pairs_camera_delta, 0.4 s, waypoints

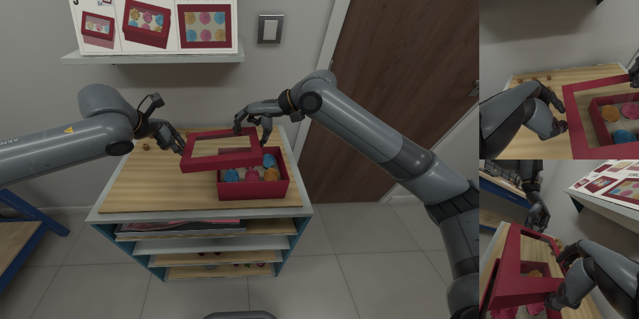R 30 -72 549, -26 69 68, -83 -52 20, 66, tips 16 5 124, 27 88 125, 6 88 125, -13 40 66. L -177 -32 542, 49 66 57, 27 51 -82, 5, tips 17 -31 123, 25 -62 125, 6 -44 75, -13 -40 66. Base. Head -2 45. Camera 522, 0 -71 -71

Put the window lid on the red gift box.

R: position x=+72 y=+9 z=+6 rotation rx=-1.5 ry=+0.7 rz=+0.0 grip=-15 thumb thumb_x=+6 thumb_y=+17 thumb_z=+0 index index_x=+0 index_y=+0 index_z=+0 middle middle_x=+0 middle_y=+0 middle_z=+0 ring ring_x=+0 ring_y=+0 ring_z=-1 | L: position x=+83 y=+11 z=+7 rotation rx=-0.9 ry=+2.1 rz=-0.8 thumb thumb_x=+2 thumb_y=+0 thumb_z=+1 index index_x=+0 index_y=+3 index_z=-1 middle middle_x=+0 middle_y=+0 middle_z=+0 ring ring_x=+0 ring_y=+0 ring_z=+0 | base forward=+0 left=+0 turn_left=+0.0
